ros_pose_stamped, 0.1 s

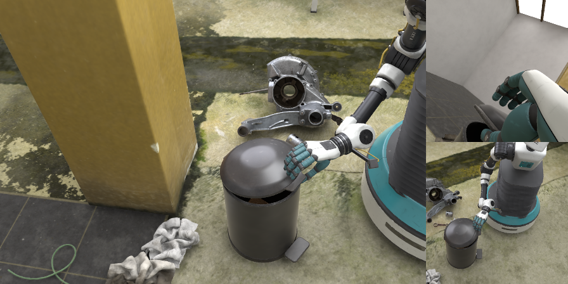R 506 -267 416, 76 -24 -60, 58 -17 80, 46, tips 15 16 124, 21 78 125, 4 77 125, -13 78 122, -27 80 109. Camera 1152 204 1441, -41 -54 -74, -73 68 -9
pose: {position: {x: 0.5062, y: -0.2666, z: 0.4161}, orientation: {x: 0.719, y: 0.533, z: 0.264, w: 0.360}}
gripper: {position: 0.0461}
thumb: {thumb_x: 0.0151, thumb_y: 0.0161, thumb_z: 0.1243}
index: {index_x: 0.0210, index_y: 0.0777, index_z: 0.1252}
middle: {middle_x: 0.0042, middle_y: 0.0768, middle_z: 0.1251}
ring: {ring_x: -0.0127, ring_y: 0.0783, ring_z: 0.1217}
little: {little_x: -0.0274, little_y: 0.0802, little_z: 0.1090}

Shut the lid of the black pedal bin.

pose: {position: {x: 0.5038, y: -0.2628, z: 0.3791}, orientation: {x: 0.703, y: 0.529, z: 0.286, w: 0.379}}
gripper: {position: 0.0454}
thumb: {thumb_x: 0.0145, thumb_y: 0.0169, thumb_z: 0.1243}
middle: {middle_x: 0.0042, middle_y: 0.0769, middle_z: 0.1251}
ring: {ring_x: -0.0127, ring_y: 0.0777, ring_z: 0.1210}
little: {little_x: -0.0273, little_y: 0.0806, little_z: 0.1089}
